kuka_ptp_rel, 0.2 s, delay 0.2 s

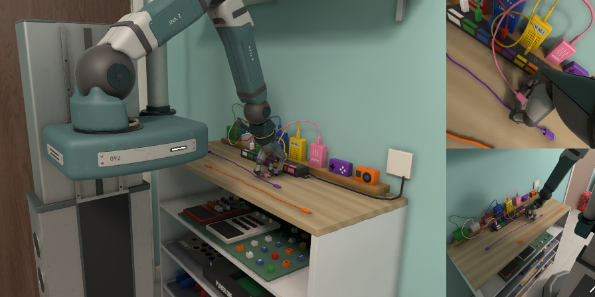R joints -96 48 110 -4 18, -24 520 0, -17 -18 -97, 14 97 -20, 11, tips 18 29 106, 18 65 107, 6 44 74. Torso joints 712. Base. Camera 813 -273 376, -78 58 -24, 60 80 1

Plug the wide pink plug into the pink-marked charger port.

PTP_REL {A1 0.16, A2 0.19, A3 1.28, A4 -3.46, A5 4.12}
GRIP(11.1)
